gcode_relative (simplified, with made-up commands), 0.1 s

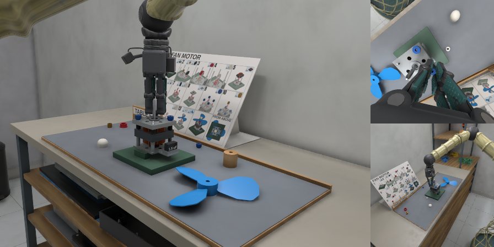R 748 -135 142, 0 0 -100, 90 43 0, 10. Camera 52 -647 326, 83 50 -26, 52 -85 3

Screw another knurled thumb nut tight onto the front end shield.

G91 G1 X0.0 Y0.0 Z0.0 A-0.1 B0.2 C0.0 S25.1
